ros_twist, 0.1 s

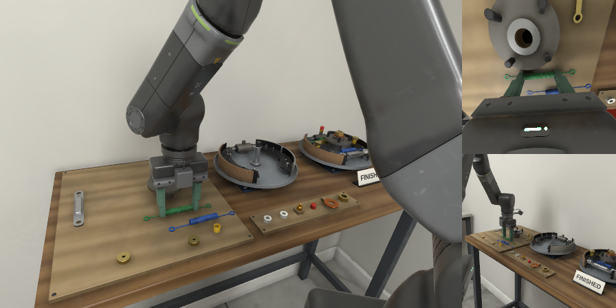R 320 393 15, 0 0 -100, 55 -84 0, 63. Base. Camera -142 242 386, 90 9 -43, 15 -99 9

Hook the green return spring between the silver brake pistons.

twist: {linear: {x: 0.007, y: 0.000, z: 0.052}, angular: {x: 0.00, y: 0.00, z: 0.00}}
gripper: {position: 0.053}
cmd_vel: {linear: {x: 0.000, y: 0.000}, angular: {z: 0.00}}
